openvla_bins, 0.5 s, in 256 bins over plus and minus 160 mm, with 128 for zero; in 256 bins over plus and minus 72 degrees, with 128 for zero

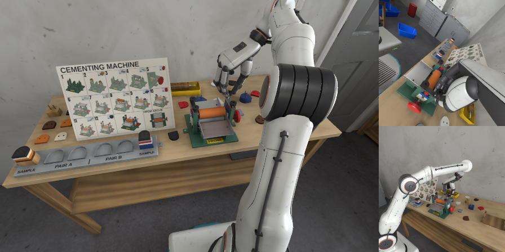R 162 -142 713, -1 70 72, -96 18 -19, 13, tips 22 48 176, 34 83 178, 8 81 177, -14 61 79, -31 60 72. Base. Head -10 46. Camera 588, 0 -70 -72

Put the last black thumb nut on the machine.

128 134 136 128 129 127 0 127 128 128 128 128 128 129 130 128 128 128 128 128 128 128 128 128 128 128 128
